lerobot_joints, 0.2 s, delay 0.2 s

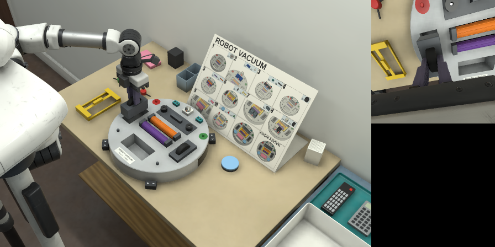R joints -68 104 87 121 74 87 -45, 637 43 934, -5 1 -100, -15 -99 0, 17. Torso joints 604. Base. Camera -98 -742 1906, 55 42 -72, 61 -79 0
{"j1.pos": -67.7, "j2.pos": 104.5, "j3.pos": 86.5, "j4.pos": 121.2, "j5.pos": 74.0, "j6.pos": 87.4, "j7.pos": -44.8, "grip.pos": 16, "t1.pos": 604.5, "forward.pos": 0.0, "left.pos": 0.0, "turn_left.pos": 0.0}

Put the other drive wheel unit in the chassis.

{"j1.pos": -67.9, "j2.pos": 103.9, "j3.pos": 87.7, "j4.pos": 121.4, "j5.pos": 75.3, "j6.pos": 86.6, "j7.pos": -44.8, "grip.pos": 8, "t1.pos": 604.5, "forward.pos": -0.2, "left.pos": 0.1, "turn_left.pos": 0.0}
